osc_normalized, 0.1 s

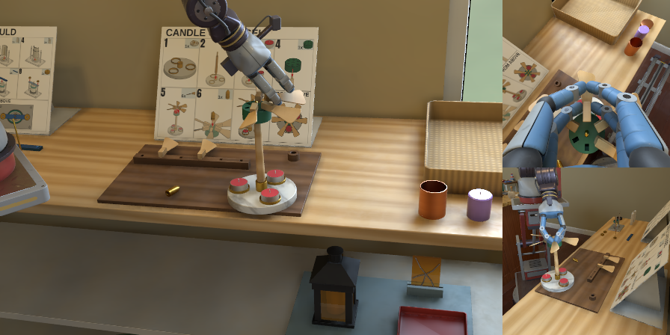R 753 1 245, 57 -6 -82, -18 -98 -5, 0, tips 18 -5 146, 18 8 146, -18 13 146, -18 -12 146. Base. Camera 59 -1078 731, 44 77 -45, 85 -52 -7

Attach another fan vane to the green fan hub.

[-0.002, 0.003, 0.010, -0.024, -0.065, 0.004, 1.00, 0.000, 0.000, 0.000, 0.000, 0.000, 0.000, 0.000, 0.000, 0.000, 0.000, 0.000, 0.000, 0.000, 0.000, 0.000]
